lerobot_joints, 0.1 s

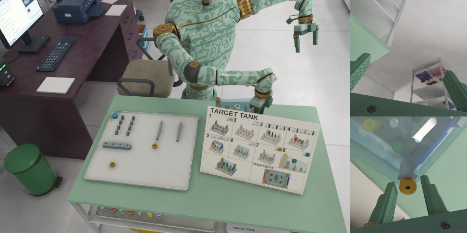R joints 96 9 -89 63 121 -108 70, 583 -45 114, 2 0 -100, -32 95 0, 36. L joints 135 85 -110 127 119 -102 74, 428 378 231, 38 0 -92, 0 100 0, 110. Torso joints 307. Base. Camera 1189 -738 1056, -62 28 -73, 49 87 -8
{"right_j1.pos": 96.3, "right_j2.pos": 8.9, "right_j3.pos": -89.1, "right_j4.pos": 62.8, "right_j5.pos": 121.4, "right_j6.pos": -107.8, "right_j7.pos": 69.8, "right_grip.pos": 33, "left_j1.pos": 135.2, "left_j2.pos": 84.8, "left_j3.pos": -110.1, "left_j4.pos": 127.2, "left_j5.pos": 119.0, "left_j6.pos": -101.7, "left_j7.pos": 74.1, "left_grip.pos": 100, "t1.pos": 307.2, "forward.pos": 0.0, "left.pos": 0.0, "turn_left.pos": 0.0}

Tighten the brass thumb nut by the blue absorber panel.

{"right_j1.pos": 93.6, "right_j2.pos": 9.1, "right_j3.pos": -84.2, "right_j4.pos": 63.0, "right_j5.pos": 119.3, "right_j6.pos": -111.2, "right_j7.pos": 43.2, "right_grip.pos": 33, "left_j1.pos": 135.2, "left_j2.pos": 84.8, "left_j3.pos": -110.1, "left_j4.pos": 127.3, "left_j5.pos": 119.0, "left_j6.pos": -101.7, "left_j7.pos": 74.1, "left_grip.pos": 100, "t1.pos": 307.2, "forward.pos": 0.0, "left.pos": -0.1, "turn_left.pos": 0.0}
